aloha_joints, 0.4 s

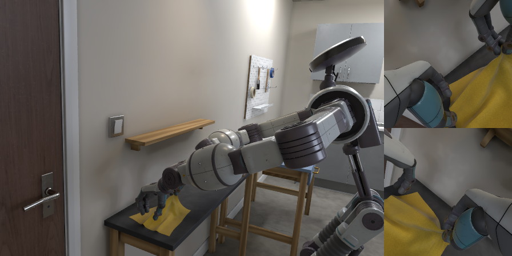R joints 87 -14 -87 72 23 -81 78, 669 423 889, 9 1 -100, 98 17 9, 0, tips 22 51 152, 29 68 154, 6 65 152. L joints 84 84 -88 93 87 -20 -2, 671 606 863, 14 -2 -99, -97 18 -14, 36, tips 21 -30 153, 30 -86 155, 6 -86 155. Torso joints 488. Base. Camera 51 1520 1437, 44 -88 -19, -89 -46 6
[1.465, 1.470, -1.527, 1.622, 1.516, -0.342, -0.031, 0.30, 0.021, -0.030, 0.153, 0.030, -0.086, 0.155, 0.006, -0.086, 0.155, 1.522, -0.250, -1.514, 1.256, 0.405, -1.421, 1.368, 0.00, 0.022, 0.051, 0.152, 0.029, 0.068, 0.154, 0.006, 0.065, 0.152, 0.488, 0.000, 0.000, 0.000]

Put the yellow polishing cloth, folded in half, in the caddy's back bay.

[1.452, 1.484, -1.531, 1.644, 1.495, -0.289, -0.008, 0.30, 0.022, -0.030, 0.153, 0.030, -0.086, 0.155, 0.006, -0.086, 0.155, 1.532, -0.251, -1.505, 1.275, 0.403, -1.443, 1.367, 0.00, 0.025, 0.074, 0.141, 0.029, 0.049, 0.147, 0.006, 0.060, 0.150, 0.488, 0.000, 0.000, 0.000]
